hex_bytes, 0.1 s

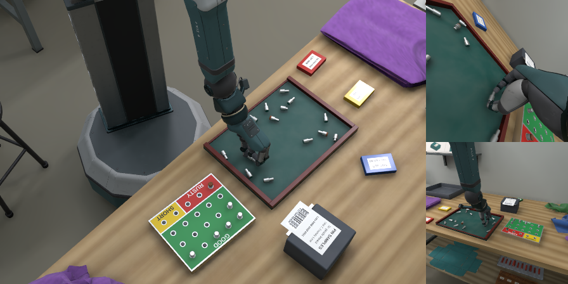R 87 1110 657, -5 100 -7, 73 -1 -69, 13, tips 14 27 125, 15 67 126, 6 43 73. Camera 1133, -1 84 54, 100 1 0

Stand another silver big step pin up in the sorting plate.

7F67FD8027DE920982E4C800800800800800800800800800
